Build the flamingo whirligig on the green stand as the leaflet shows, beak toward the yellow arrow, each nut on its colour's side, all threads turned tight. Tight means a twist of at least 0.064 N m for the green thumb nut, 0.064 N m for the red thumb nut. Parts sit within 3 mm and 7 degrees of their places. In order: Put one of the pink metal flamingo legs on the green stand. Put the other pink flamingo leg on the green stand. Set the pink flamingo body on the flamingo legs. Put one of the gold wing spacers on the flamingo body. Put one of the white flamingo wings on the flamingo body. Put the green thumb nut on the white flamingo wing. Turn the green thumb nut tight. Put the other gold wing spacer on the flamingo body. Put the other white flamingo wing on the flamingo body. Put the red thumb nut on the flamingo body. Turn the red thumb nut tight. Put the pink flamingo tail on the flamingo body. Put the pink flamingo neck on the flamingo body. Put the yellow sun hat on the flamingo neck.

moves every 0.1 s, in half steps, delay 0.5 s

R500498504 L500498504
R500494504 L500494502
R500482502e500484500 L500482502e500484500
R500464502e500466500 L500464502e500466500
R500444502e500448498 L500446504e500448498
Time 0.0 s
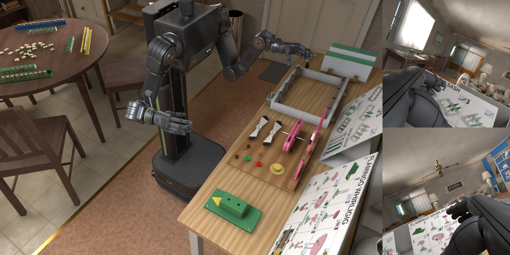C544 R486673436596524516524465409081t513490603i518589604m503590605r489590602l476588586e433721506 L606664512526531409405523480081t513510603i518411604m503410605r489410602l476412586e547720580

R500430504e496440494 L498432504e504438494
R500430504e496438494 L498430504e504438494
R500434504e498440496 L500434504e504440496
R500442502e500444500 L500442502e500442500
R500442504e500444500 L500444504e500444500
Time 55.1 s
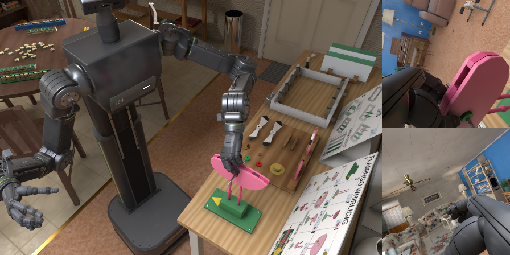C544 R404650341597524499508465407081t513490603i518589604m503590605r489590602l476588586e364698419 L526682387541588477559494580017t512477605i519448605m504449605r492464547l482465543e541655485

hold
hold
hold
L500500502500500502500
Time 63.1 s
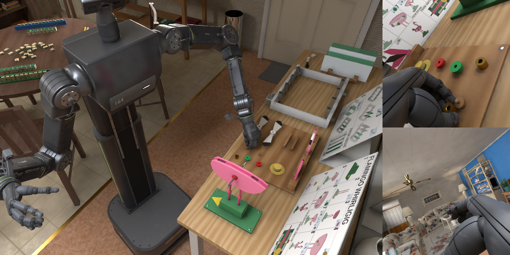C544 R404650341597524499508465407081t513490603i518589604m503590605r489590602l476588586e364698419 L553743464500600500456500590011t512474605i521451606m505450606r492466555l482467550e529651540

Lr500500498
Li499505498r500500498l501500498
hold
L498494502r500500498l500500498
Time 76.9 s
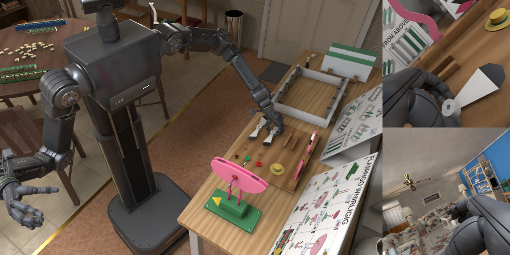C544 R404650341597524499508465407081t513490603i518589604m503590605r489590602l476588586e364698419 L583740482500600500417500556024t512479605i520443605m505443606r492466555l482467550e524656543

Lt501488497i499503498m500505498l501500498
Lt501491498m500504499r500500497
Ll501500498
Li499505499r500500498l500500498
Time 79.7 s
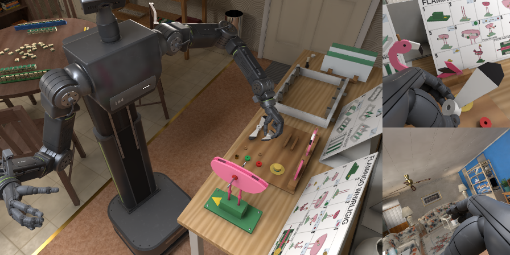C544 R404650341597524499508465407081t513490603i518589604m503590605r489590602l476588586e364698419 L568713449467582453417499555017t512477604i520447605m505448605r491464547l482465543e527651542

L457462431456504527500
L456464435456504525500
L456464437456502525500
L454468439458502525500
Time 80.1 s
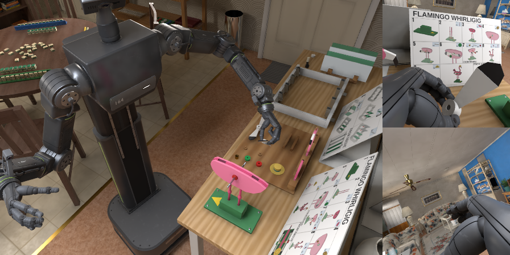C544 R404650341597524499508465407081t513490603i518589604m503590605r489590602l476588586e364698419 L561706436456563436418500557017t512477604i520447605m505448605r491464547l482465543e524662539

L454472441458502525500
L454474441458502525500
L452476441460500523500
L452480441467500520500e452554439
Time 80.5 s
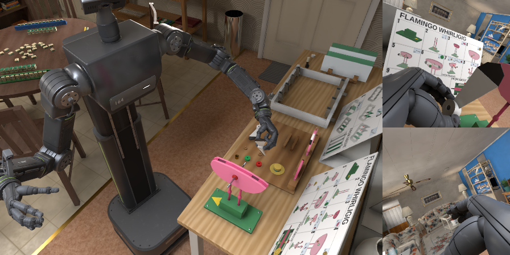C544 R404650341597524499508465407081t513490603i518589604m503590605r489590602l476588586e364698419 L554700424447540425419501559017t512477604i520447605m505448605r491464547l482465543e518675532

L452486441477500512500
L461492453
L476496470
hold
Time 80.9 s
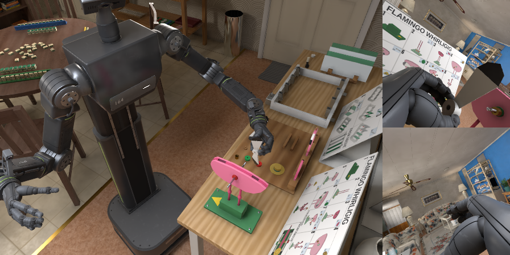C544 R404650341597524499508465407081t513490603i518589604m503590605r489590602l476588586e364698419 L547694414442514420419504559017t512477604i520447605m505448605r491464547l482465543e509688522

hold
L498498502
hold
hold
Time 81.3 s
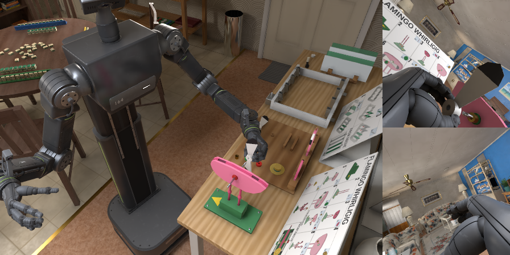C544 R404650341597524499508465407081t513490603i518589604m503590605r489590602l476588586e364698419 L540692406441500419419505558017t512477604i520447605m505448605r491464547l482465543e505692516

L496498500
L494496496
L492496493
L493496491
L492498493
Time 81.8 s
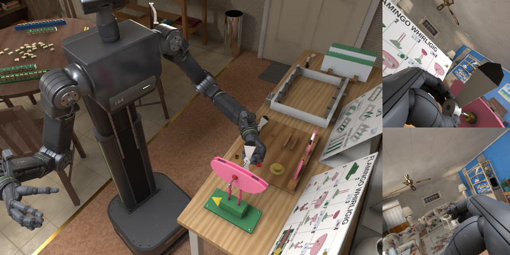C544 R404650341597524499508465407081t513490603i518589604m503590605r489590602l476588586e364698419 L539692404441499419419505558017t512477604i520447605m505448605r491464547l482465543e505693515

L492498493
L490498493
L491498491
L489498491500498500500
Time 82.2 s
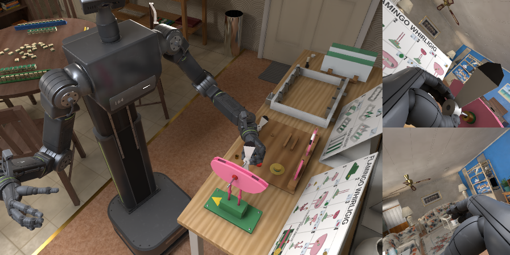C544 R404650341597524499508465407081t513490603i518589604m503590605r489590602l476588586e364698419 L538691403442499419419505558017t512477604i520447605m505448605r491464547l482465543e505693515

L491498489
L489500489
L489500489
L489500489
